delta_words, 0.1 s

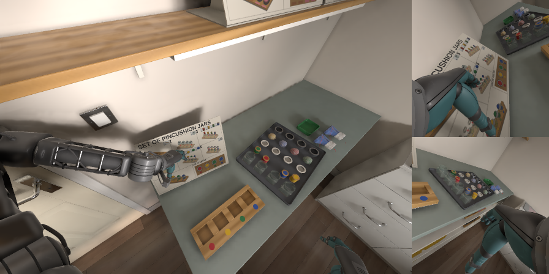R 397 611 -45, 0 100 0, 49 0 87, 96, tips 15 -12 123, 21 106 124, 4 106 125, -13 107 122. L -131 586 269, -1 100 1, -50 1 -87, 96, tips 15 12 123, 21 -106 124, 4 -106 125, -13 -107 122. Base. Head 30 53. Camera 751, 0 79 61, 100 0 0

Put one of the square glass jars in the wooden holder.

R away 1 tipaway 0t500500500i500500500m500500500r500500500 L up 1 away 1t500500500r501500500 B502499504
